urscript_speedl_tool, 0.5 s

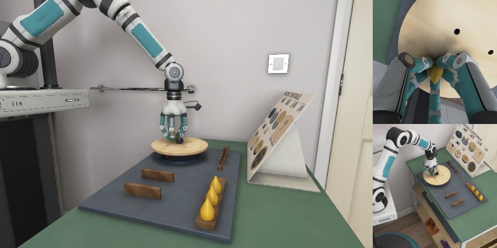R -48 206 798, 0 100 0, -68 0 -73, 24, tips 0 -20 146, 19 -6 146, 12 16 146, -12 16 146, -19 -6 146. Base. Camera 288, 0 19 98, 100 0 0

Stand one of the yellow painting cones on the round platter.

speedl(in_tool([0.000, 0.000, 0.004, 0.00, 0.00, 0.00]), a=5)
rq_move(206)
set_thumb([0.000, -0.016, 0.005])
set_index([0.018, -0.005, 0.005])
set_middle([0.010, 0.013, 0.004])
set_ring([-0.011, 0.013, 0.005])
set_little([-0.018, -0.005, 0.005])
set_base([0.000, 0.000, 0.000])
